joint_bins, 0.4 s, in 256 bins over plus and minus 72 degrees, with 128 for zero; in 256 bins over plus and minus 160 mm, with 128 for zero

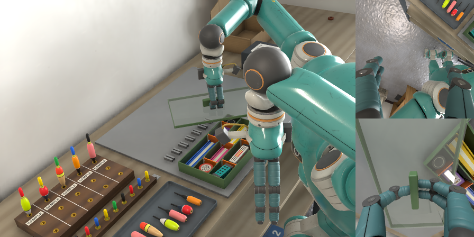R joints 130 97 -81 135 108 -88 -38, 386 -255 851, 1 -1 -100, -25 97 -1, 9, tips 0 -14 128, 12 12 130, -12 12 130. L joints 84 138 -9 119 -34 109 -52, 267 337 1058, 0 0 -100, 0 -100 0, 126, tips 0 75 145, 12 -74 147, -12 -74 147. Torso joints 291. Base. Camera 312 943 1626, 13 -82 -56, -99 -10 -9

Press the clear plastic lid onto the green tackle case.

132 106 131 132 130 130 123 0 128 128 128 128 128 128 128 128 128 128 128 128 128 128 128 128 255 128 128 128 128 128 128 128 128 128 128 128 128 128
